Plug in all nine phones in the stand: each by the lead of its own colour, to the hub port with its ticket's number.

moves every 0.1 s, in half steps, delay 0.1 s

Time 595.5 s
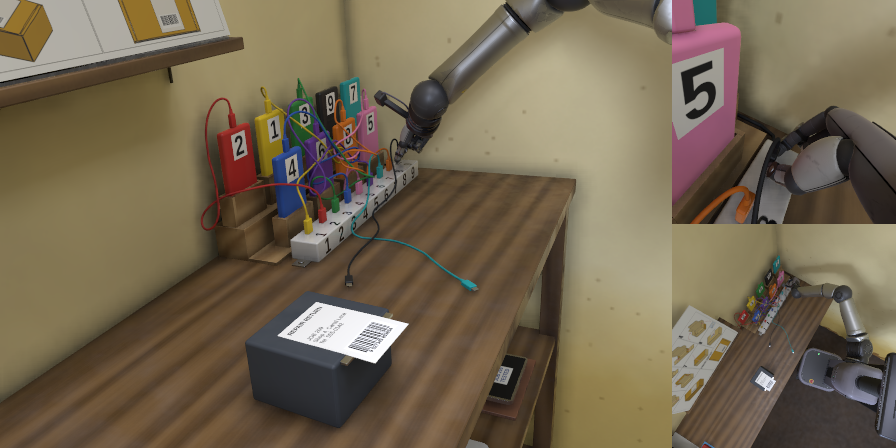C522 R526592563454584528547497588002t512529604i514551605m506538553r492536547e590511509

R500514498498500502500
R500512500494500502500
hold
hold
hold
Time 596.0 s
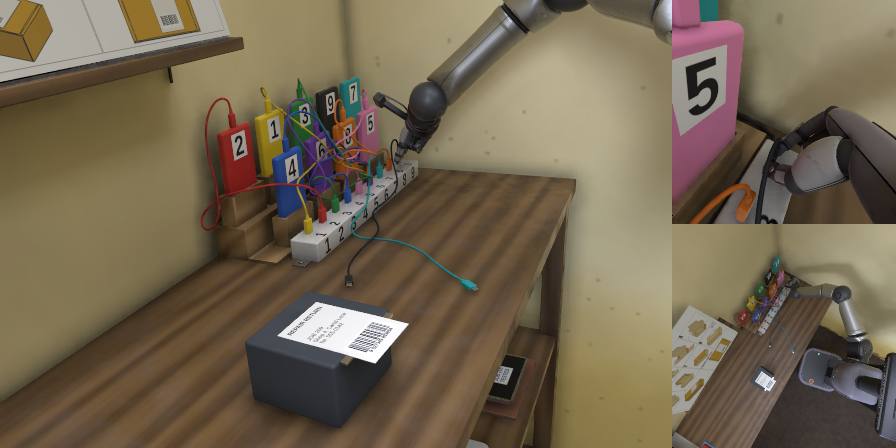C522 R526593563454584528548497588002t512529604i513551605m506538553r492536547e590511509

hold
R498512498496498498500
R498510500
R498510500496500496500
R496510500496500496500
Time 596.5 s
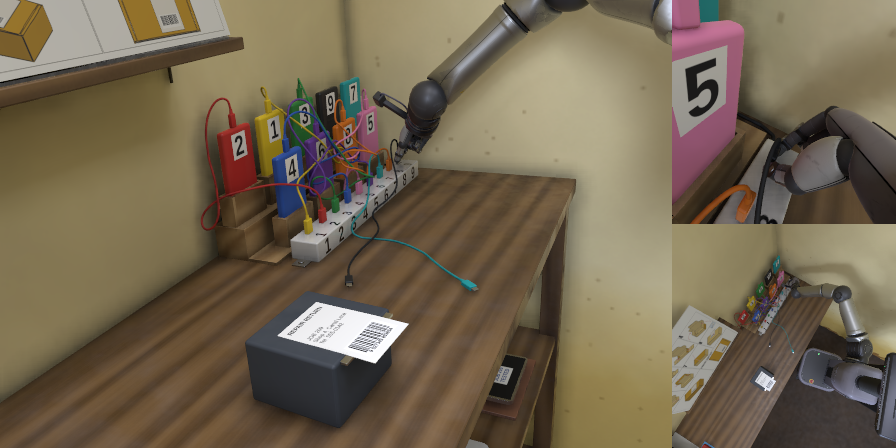C522 R526593563454585527547498588002t512529604i513551605m506538553r492536547e590511509

R496512500494500496500
R498512500492500498500
R500514500494500502500t505530485
R500516498500500504500
R498518496504500498500
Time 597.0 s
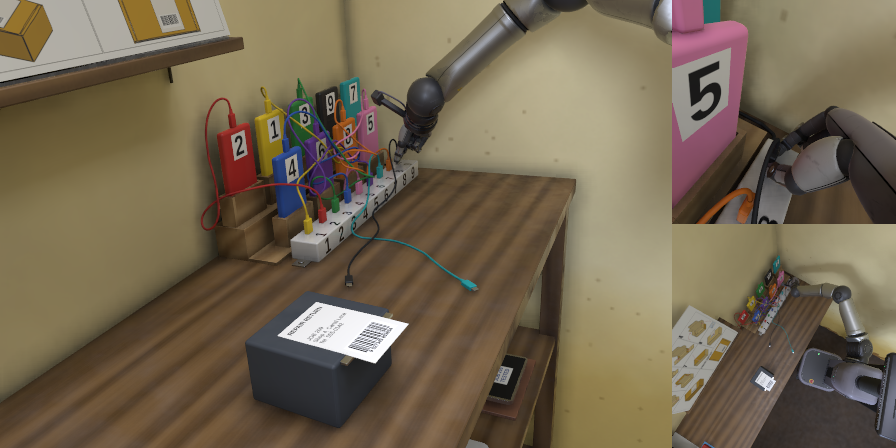C522 R526593563455586524548500588002t512529604i513551605m506538553r492536547e590511509

R496518496506500492500
R496516496506500492500
R498510496504500498500
R500508496500498502500
R500508498494498502500
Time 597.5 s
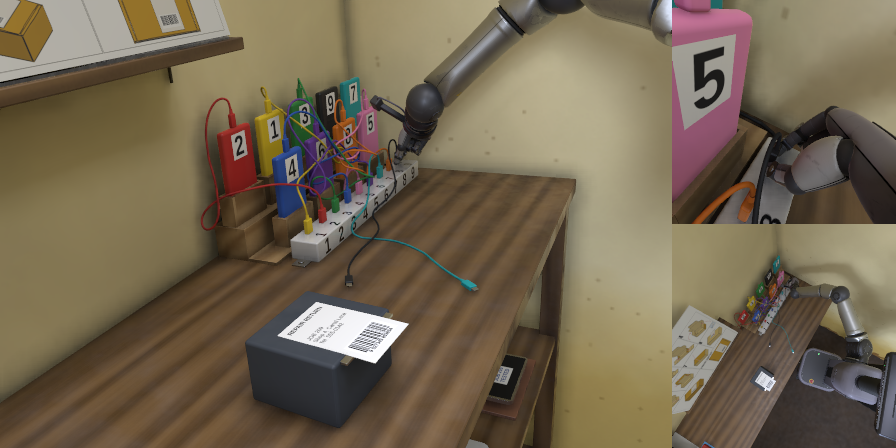C522 R526594563456586528548496588002t512530604i513551605m506538553r492536547e588512508

hold
hold
hold
hold
R500502498t503525489i505474488
R500498498t502518493i503482493
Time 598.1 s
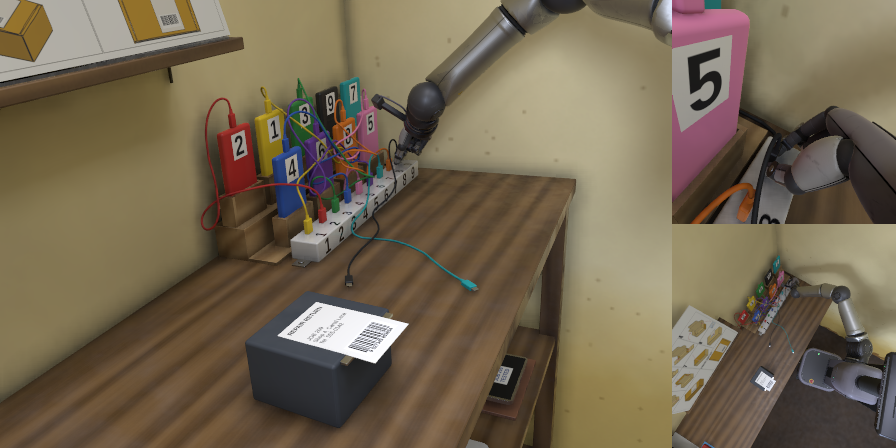C522 R526594563455586526547498588002t512530604i513551605m506538553r492536547e589512509

R500496498t501506498i501493498
Rt500499500i500501500
Rt500498500i499502500
Rt500497500i500503500
hold
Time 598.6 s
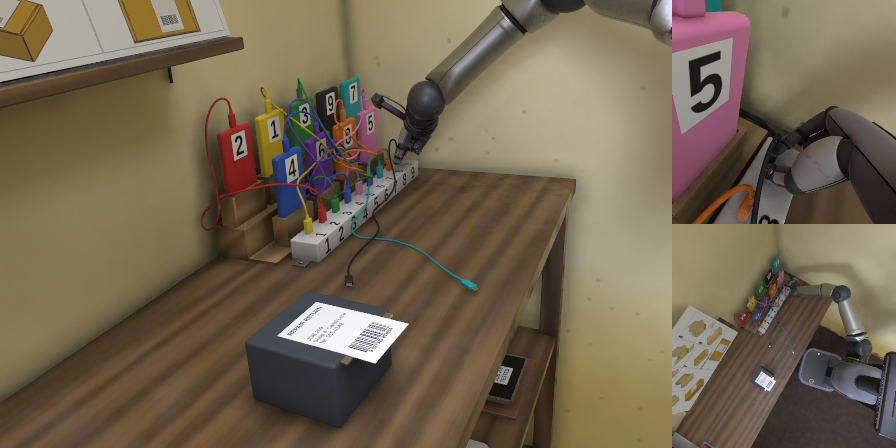C522 R526594563456586525547498588006t512527604i513554605m506538553r492536547e590512509

hold
Rt501497500i500499500m500499503r500499502
Ri500499500m500500505r500498505
Ri499500500m500500505r500498506
Rm499501504r500499505
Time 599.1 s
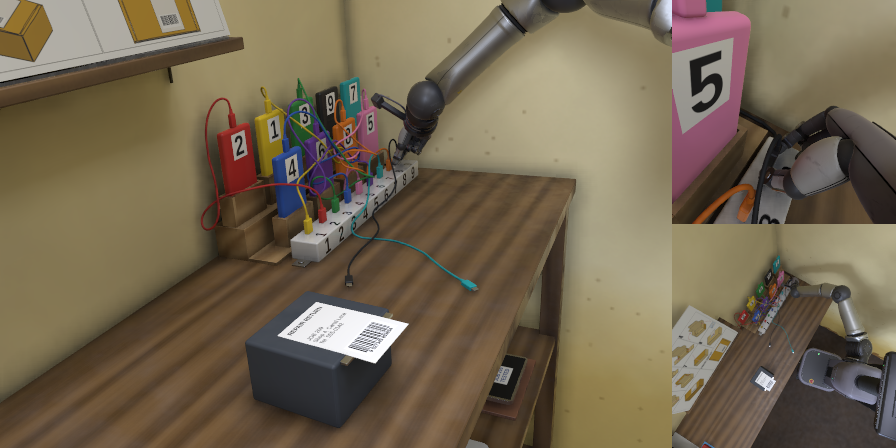C522 R526594563456586525547498588010t513523604i513555605m506537556r492534550e590511509

R502494498504500508500r500500504
R504492500507498516500m500500502
R504488500511496525500m500500502
R504488500511496525500
R502490498507496518500
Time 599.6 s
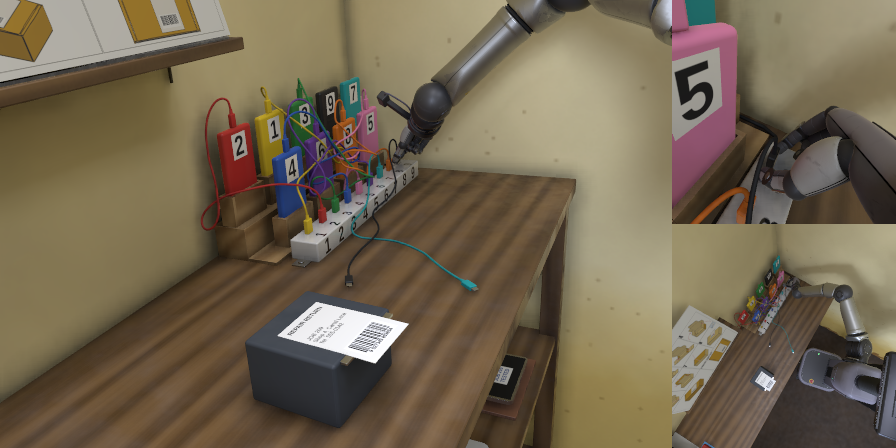C522 R526592564448581528546499589011t513523604i513556605m505537560r492534555e592511510

R502494498503498510500m500500501
hold
hold
Rm500499501
Rt500503500i501496500
Rt500504500i501495500
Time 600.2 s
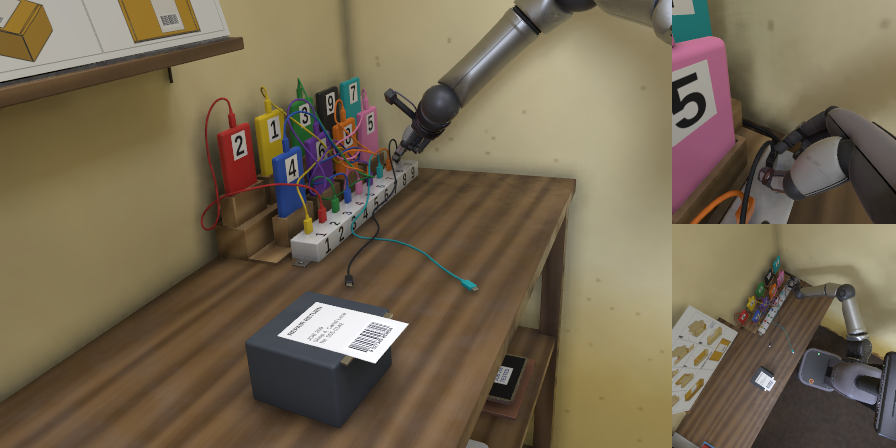C522 R526592564443577529545500589010t513523604i513555605m505537562r492534555e595512511

hold
Rt500503500i500495500
Rt500502500i500497499
Rt500507498i501492497m500500499r500500499
Rt501512496i502489495m500500497r500500497
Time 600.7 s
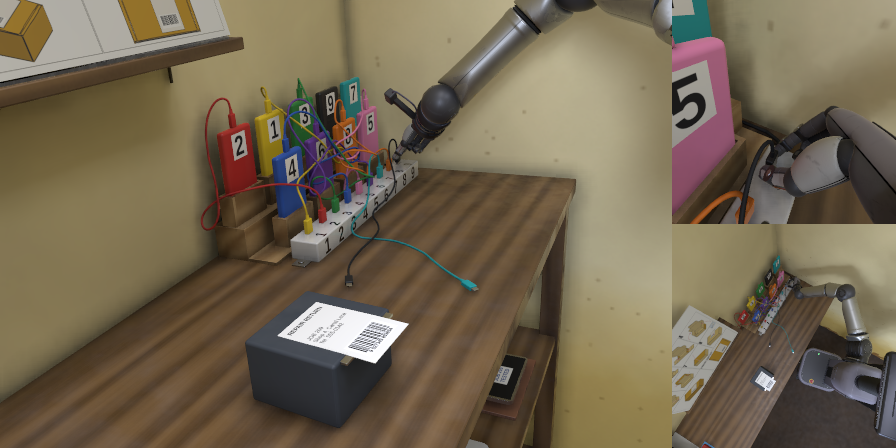C522 R526591564443577529545500589006t513525605i513551606m505536562r492534555e595512511

Ri502489496
Rt501513496i502489496m500500497
Rm500500497r500500498
Rr500500498
Rm500500497r500500498
hold
Rm500500498r500500498
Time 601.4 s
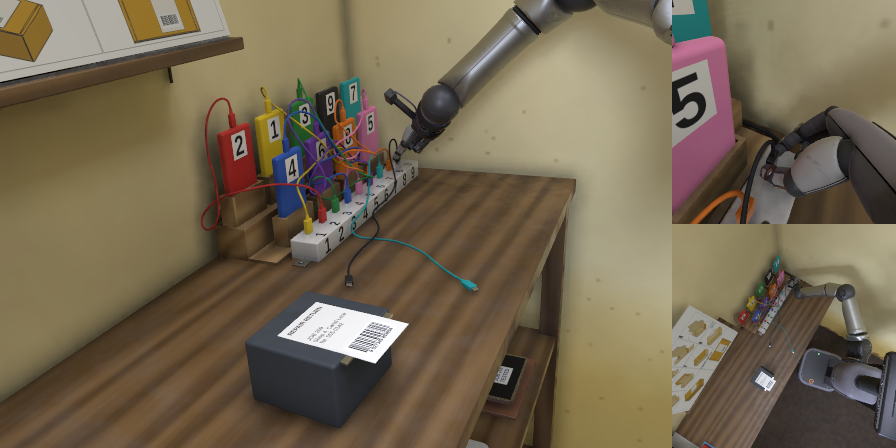C522 R526592564443577529545500589004t513527604i514550605m505537556r492534550e595512511

Rm500500498
hold
Rm500501498r500501498
R500498498t503520492i503481492m500501499r500501499
R500500498502502500500t504530486i505472485
R500504498502504500500t504531485i506471484r500501500
R500506498504504498500
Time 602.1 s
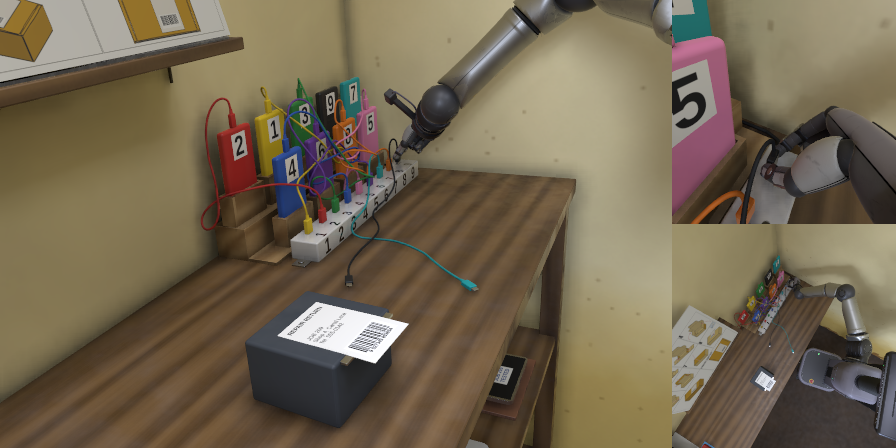C522 R526592564443577529546500589003t513527604i513550605m506538553r492535548e595512511

R500510498502504498500r500501499
R500512500498502498500
R500512500
R500512498498500502500
R500514496502500502500
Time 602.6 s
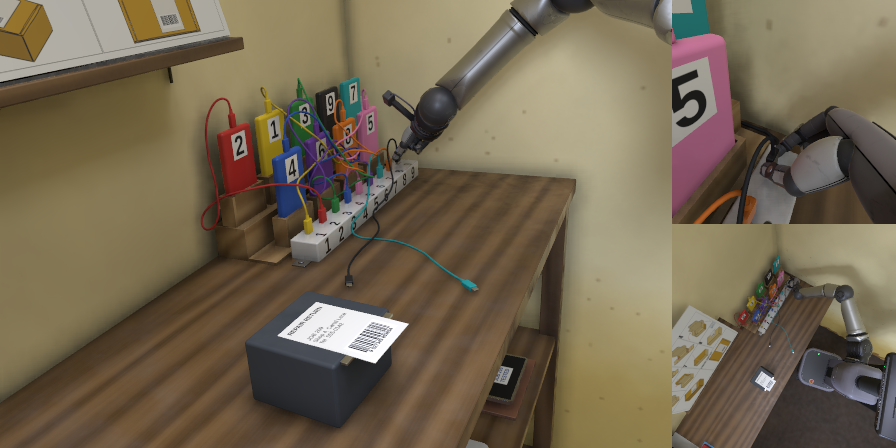C522 R526592564444577531547499588003t514528604i513550605m506538553r492536547e593512510

R498512496506500496500
R498512496506500492500
R500512496504500494500
R500512498500500500500
R502512500496500502500
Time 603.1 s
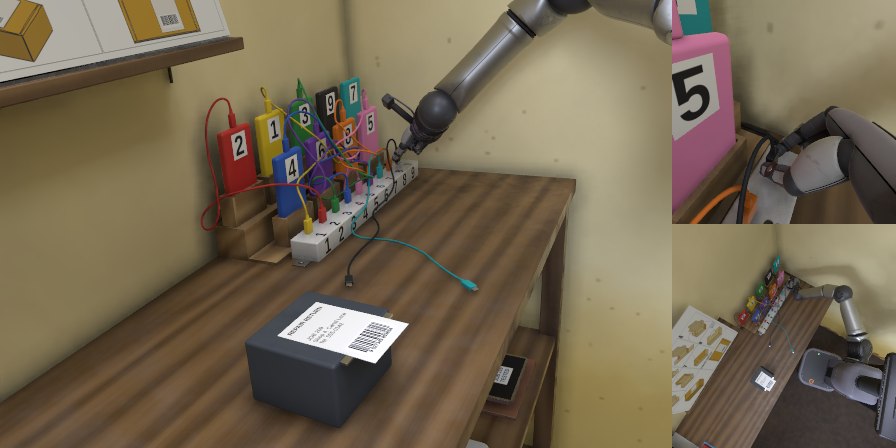C522 R526592564445576534547495588003t514528604i513550605m506538553r492536547e592513510

hold
hold
hold
R500512498
R500512498500500498500
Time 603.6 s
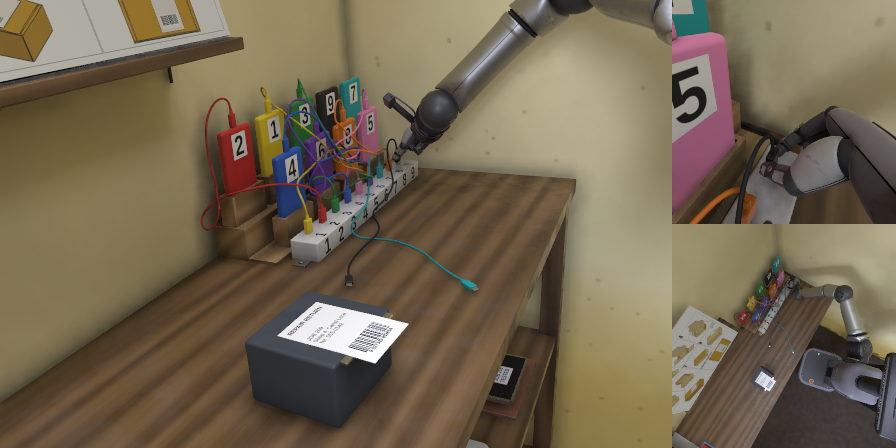C522 R526592564444576533547497588003t515528604i513550605m506538553r492536547e593513510

R500512496502500500500
R502514496504500502500
R502514496502500506500t501529485i506471484
R504516498500500508500
R500514496504500502500
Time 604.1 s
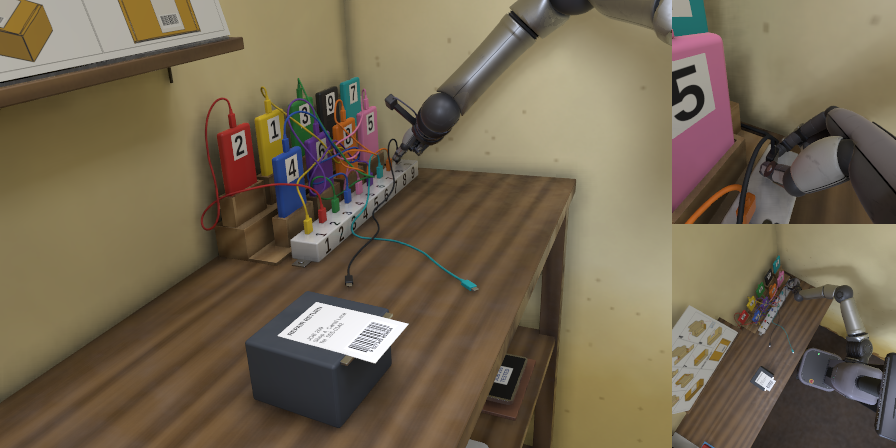C522 R526592564442573535548496588003t515528604i513550605m506538553r492536547e593513510

R498514496508500492500
R496514496505500484500
R496514500497500482500
R498514502489500489500
R500514502484500499500
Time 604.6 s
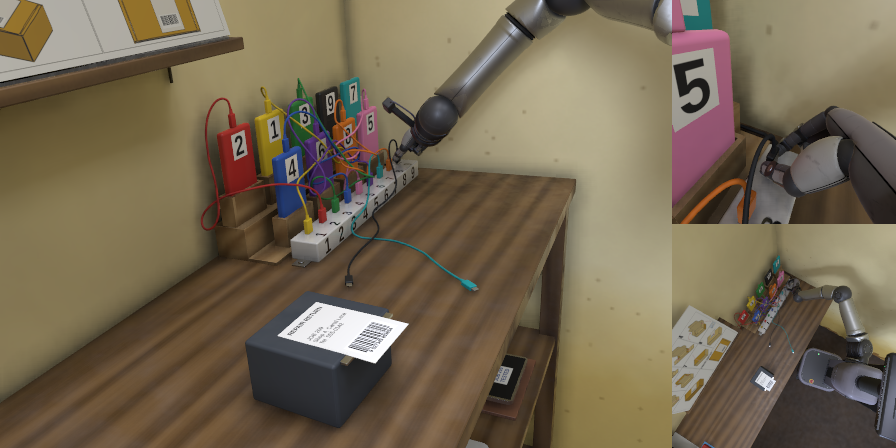C522 R526593563446575537547491588003t515528603i513550605m506538553r492536547e591513510

R502514500492500508500
R504514498499500510500
R502510498506500504500t500529486i506470483
R500508496504500498500
hold
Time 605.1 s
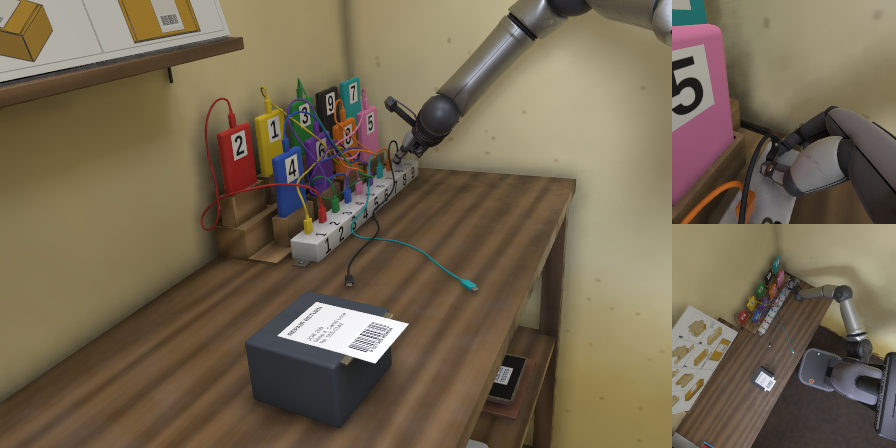C522 R526594564443574535548495588003t515528603i513550605m506538553r492536547e592513510

hold
hold
R500508498498498498500
R500510498
R498510498500498494500
hold
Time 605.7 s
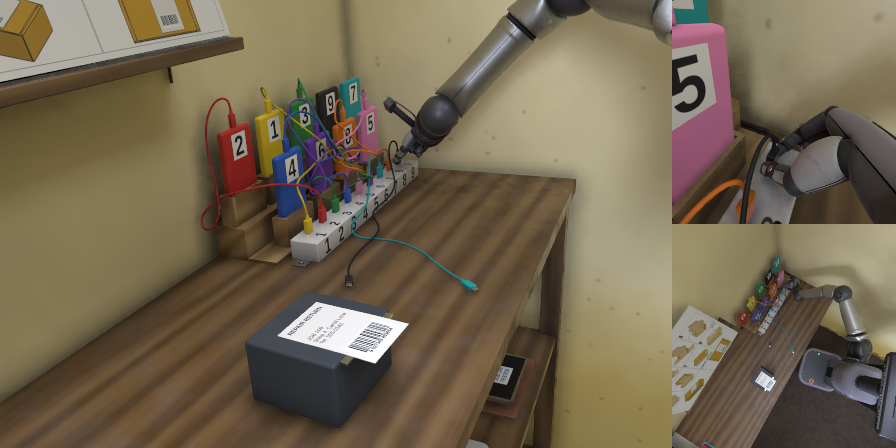C522 R526594564444575535547495588003t514528603i513550605m506538553r492536547e592513510

R498512498
R500512498500500498500
R500512498500500500500t499528486
hold
hold
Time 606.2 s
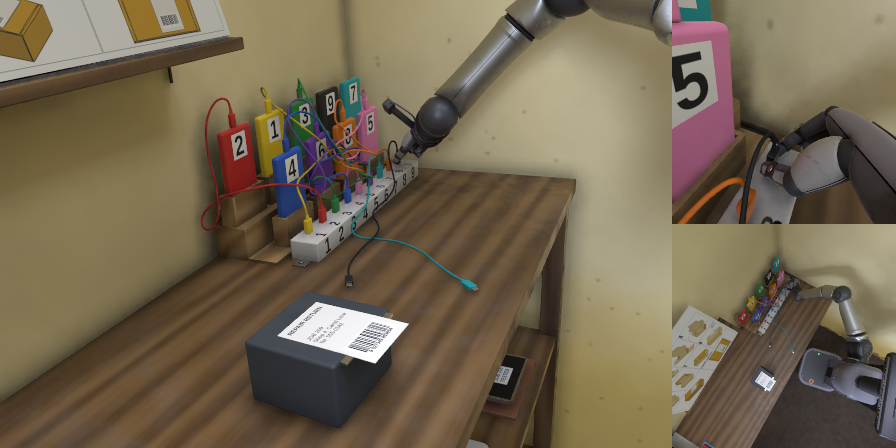C522 R526594564445575536547493588003t514528603i513550605m506538553r492536547e591513510

hold
R500504498t498522491i504476489
R500498498t499508497i501491497
R500496498t500499500i500501500
R502498496t500498500i499502500
R512496493t500497500i500503500
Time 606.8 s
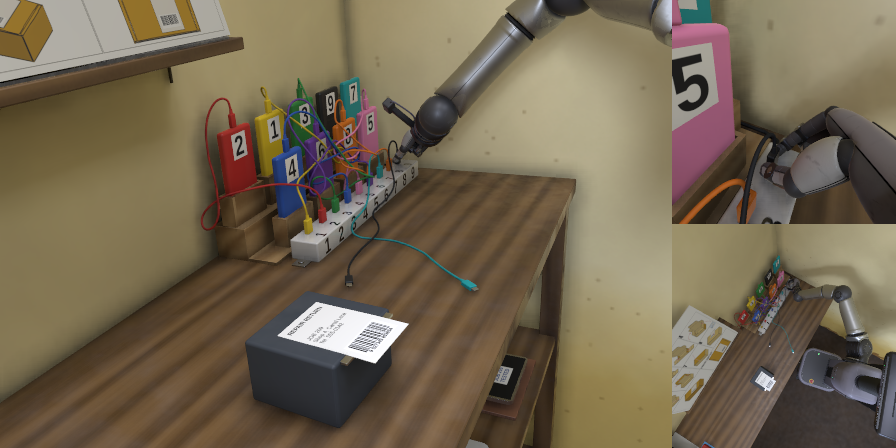C522 R526593564445575535547493588005t514527604i513552605m506538553r492536547e591513510

R523492487t500497500i500503500
R531480478t500497500e547488513
R538472466m500500501r500499501e561488515
R547460454t499498501m500499505r500499504
R555450447i500501500m500500505r500498506
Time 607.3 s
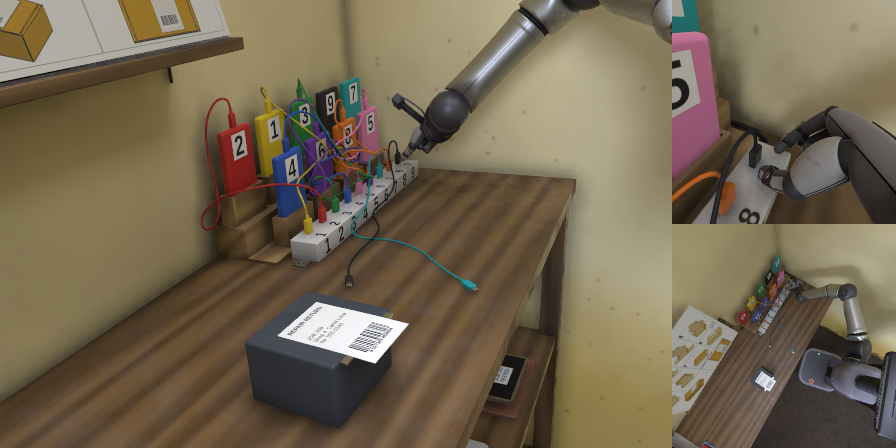C522 R531591560445576535547493588010t514523604i513556605m505538554r492536547e598511512

R557440445m500499503r500499506
R555436447t499499500m500500502r500499504e600494505
R547440452m500500502r500500503e572472496
R540446462e541444486
R527462475m500500502r500500501
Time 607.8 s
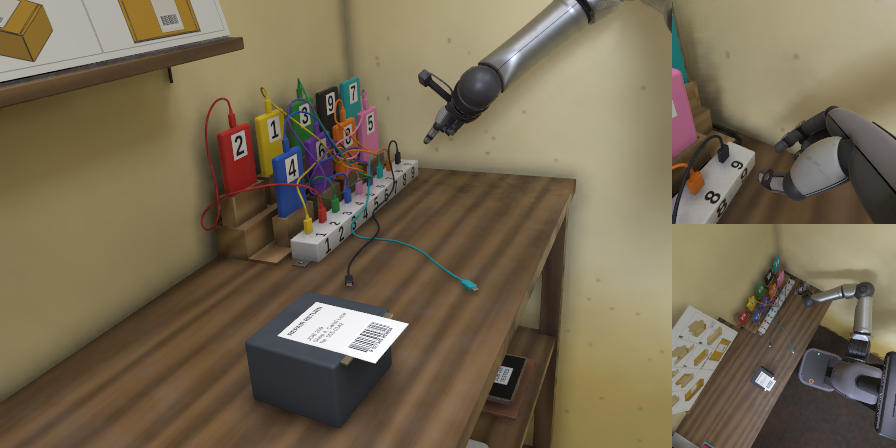C522 R541580551444575535547493588012t513522604i513557605m506537558r492534554e617509514

R517478489
Rm500500502
hold
Rm500500502
hold
hold
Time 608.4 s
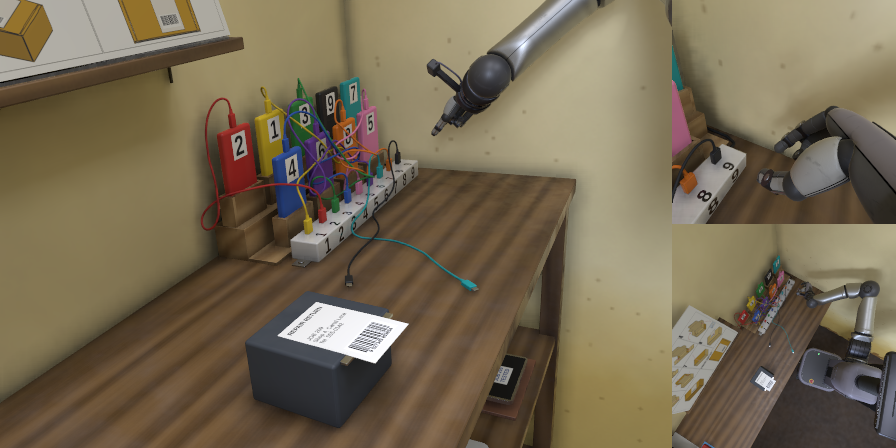C522 R545575548445576535547493588012t513521604i513557605m506537562r492534555e619503512

hold
R498500498
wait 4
Rt500497501i499505501
Rt500487502i499515502
Rt500476501i500525500
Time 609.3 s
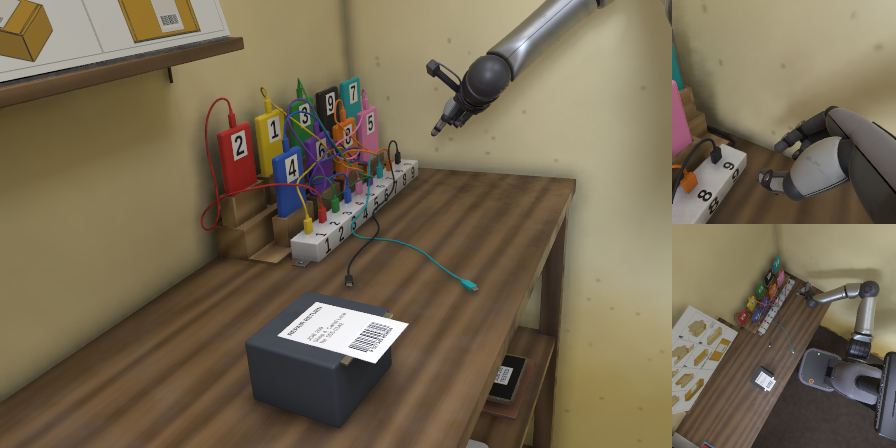C522 R544575548445576535547493588014t513521604i513558606m506537562r492534555e619503512

Rt500473498i500526497
Rt500480497
hold
hold
hold
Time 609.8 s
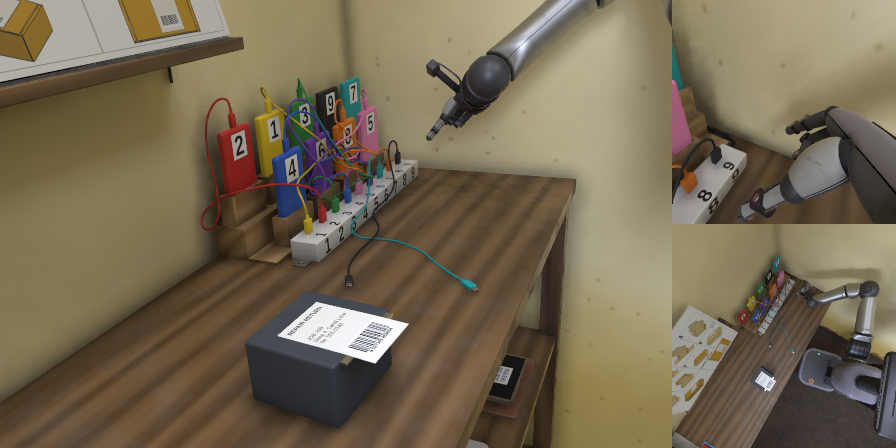C522 R544575548445576535547493588059t513491604i512588604m506537562r492534555e619503512

B500501499
B504508490
B510522473
B518536455
B523545444
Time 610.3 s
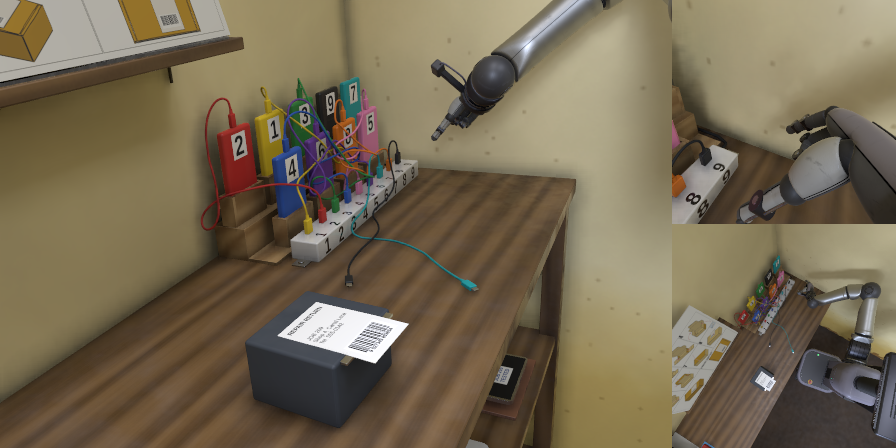C522 R549576548446576538551494586060t513490603i512589604m506537562r492534555e620503509

B524548440
B522544445
B516534458
B509518476
hold
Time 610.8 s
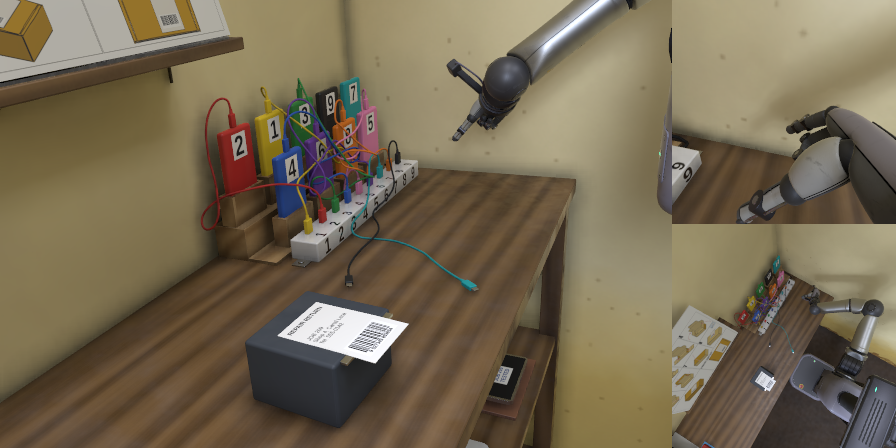C522 R559575541454576547566493575060t513490603i512589604m506537562r492534555e623503490

hold
hold
hold
hold
hold
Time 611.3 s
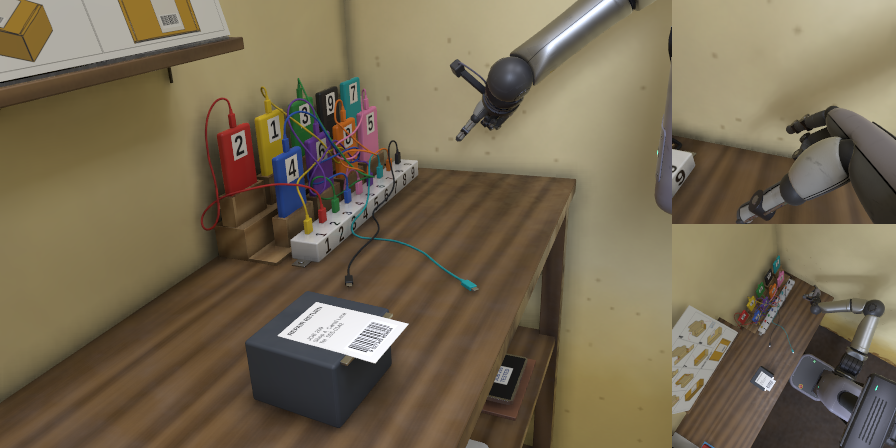C522 R560575541455576547566493575060t513490603i512589604m506537562r492534555e624503489

hold
R500500494t500501500i500499501
R500502464496506496500t500508501i500490498e480480499
R498506430490514491500t500511498i500484491e466474500
R492510395483522485500t500514492i500488491e450476503
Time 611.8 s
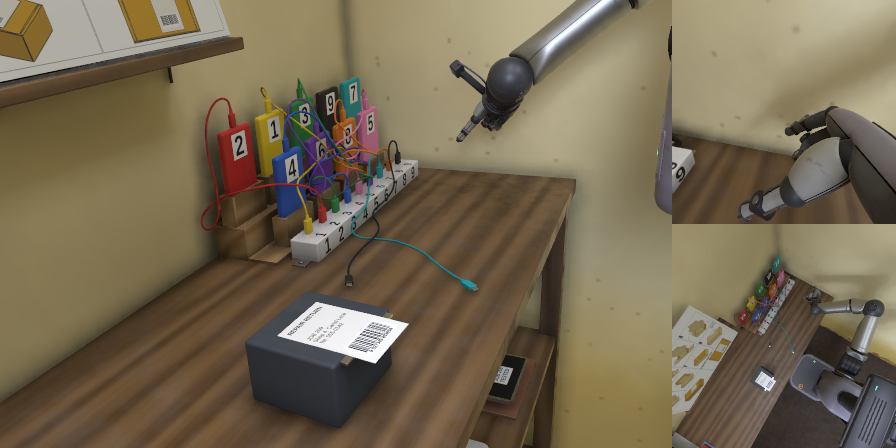C522 R560576539456576547567493574052t513494604i512581604m506537562r492534555e623502489

R485512377479528483500t500513487i501490489
R471512372475532481500t500510489i501490494
R459510376473534481500t500510493i501490496
R446506379471534482500t501509497i501491499
R438506379469534484500t502512499i501492500
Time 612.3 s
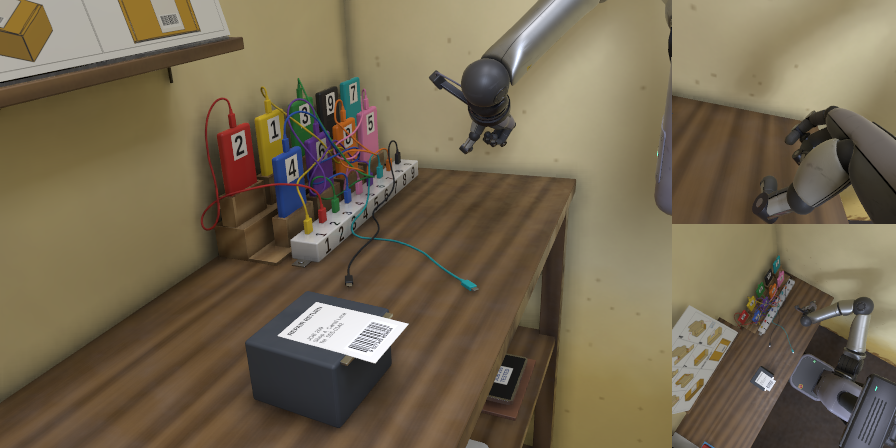C522 R556578515475587542580495559024t513513591i514563591m506537562r492534555e609498490

R430504380467534486500t501510500i500495500
R426504380467534486500i501495500
R418504379467534488500t499496500i500497499
R414504379468534490500t500501498i502491497m500500498r500500498
R408506381468534492500t501500500i500499500m499500500r500500501
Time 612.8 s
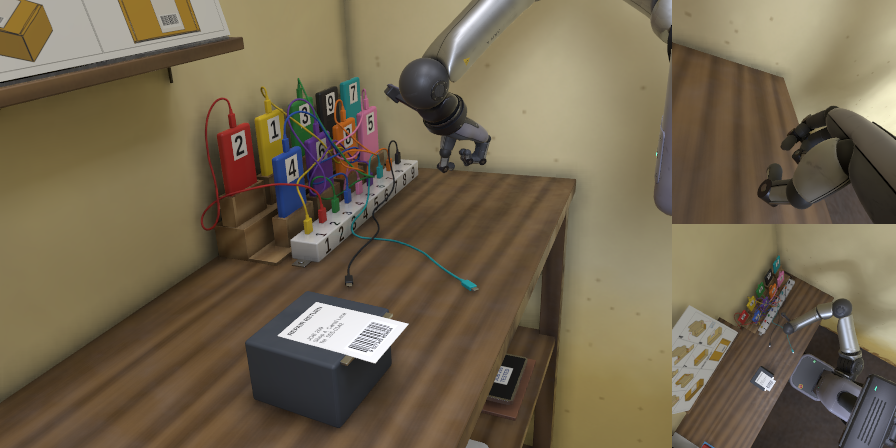C522 R544580494491596528591496542010t514523591i515555591m506537562r492534555e585497486

R406510385468532494500t501502500r500500501
R400514390470530496500t500502499i499500500m500500501r500500501
R395518396470530496500t500501500i500502501
R389522404472528498500
R385528412474526499500
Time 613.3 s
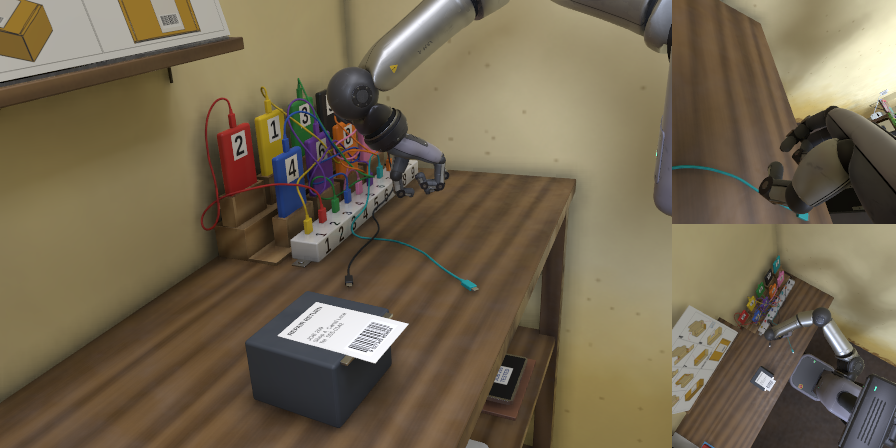C522 R523583468501600507598498519007t514525590i515553591m505537562r492534556e563503477

R384536422476524501500
R386544430478524501500
R403556443482520503500
R422564456486516503500
R453568473492510504500
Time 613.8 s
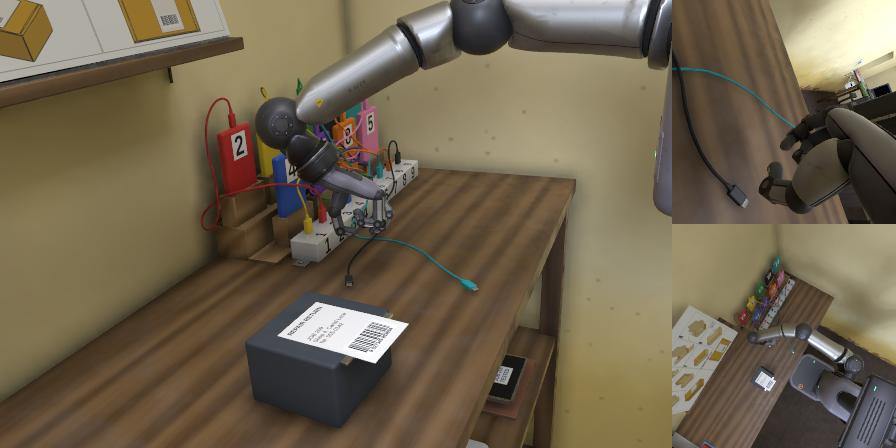C522 R501591453502600491600499503008t515524590i515554592m505537562r492534555e546519461

R477562487
R492542496
R498522500500500502500
hold
hold
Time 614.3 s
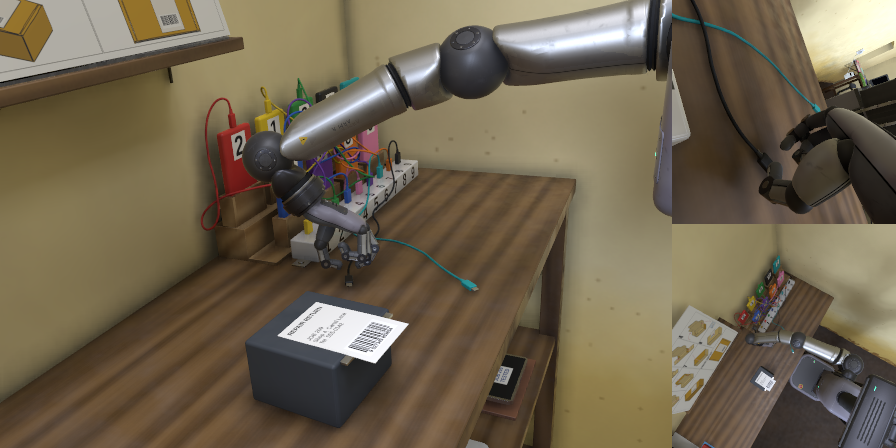C522 R497601451500599488600500499008t515524590i515554592m505537562r492534555e541531451

hold
R500510496500504500500
R500522496500508502500
R500526496
R500522498
R502516498
